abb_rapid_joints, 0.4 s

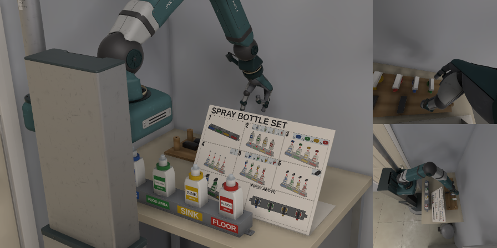R joints 10 47 104 5 23, 612 -66 220, -13 26 -96, 85 -46 -24, 46, tips 15 5 124, 15 89 126, 6 43 74. Torso joints 864. Base. Camera -944 -948 889, 74 56 -38, 59 -81 -4
MoveAbsJ [9.6,46.6,103.6,5.3,22.9], vmax, fine, tool0;
g_MoveTo 45.7;
Set_thumb [15.1,5.3,124.1];
Set_index [14.9,88.6,125.6];
Set_middle [6.2,43.4,74.1];
Set_torso [863.5];
Set_base [0.0,0.0,0.0];

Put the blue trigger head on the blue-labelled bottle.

MoveAbsJ [5.9,59.4,97.3,-11.1,0.8], vmax, fine, tool0;
g_MoveTo 46.2;
Set_thumb [15.1,5.2,125.0];
Set_index [14.9,88.7,125.6];
Set_middle [6.0,43.5,73.6];
Set_base [0.2,0.0,0.0];
